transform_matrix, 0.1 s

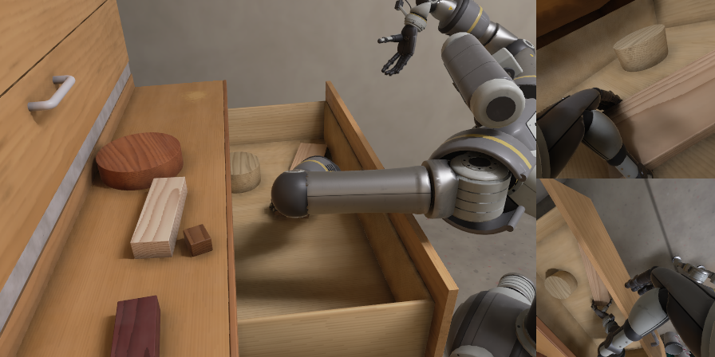R 678 -259 378, 38 88 -29, -13 -26 -96, 81, tips 13 -11 103, 18 85 105, 3 90 105, -10 90 102, -24 88 86. L 747 102 14, 19 -25 -95, -90 -43 -7, 81, tips 12 15 100, 18 -95 101, 3 -94 102, -10 -101 95, -24 -89 85. Camera 77 968 796, 56 -64 -53, -77 -64 -5
right matrix: 0.918 -0.126 0.375 0.678 -0.396 -0.257 0.882 -0.259 -0.015 -0.958 -0.286 0.378; gripper: 0.081; thumb: 0.013 -0.011 0.103; index: 0.018 0.085 0.105; middle: 0.003 0.090 0.105; ring: -0.010 0.090 0.102; little: -0.024 0.088 0.086
left matrix: 0.388 -0.902 0.188 0.747 -0.869 -0.426 -0.251 0.102 0.306 -0.066 -0.950 0.014; gripper: 0.081; thumb: 0.012 0.015 0.100; index: 0.018 -0.095 0.101; middle: 0.003 -0.094 0.102; ring: -0.010 -0.101 0.095; little: -0.024 -0.089 0.085

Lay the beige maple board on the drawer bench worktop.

right matrix: 0.918 -0.126 0.375 0.679 -0.396 -0.257 0.882 -0.259 -0.015 -0.958 -0.286 0.378; thumb: 0.013 -0.010 0.104; index: 0.018 0.089 0.104; middle: 0.003 0.090 0.106
left matrix: 0.387 -0.903 0.186 0.747 -0.870 -0.424 -0.251 0.101 0.305 -0.065 -0.950 0.015; thumb: 0.013 0.001 0.104; index: 0.017 -0.081 0.106; middle: 0.003 -0.090 0.104; ring: -0.010 -0.100 0.096; little: -0.023 -0.088 0.086
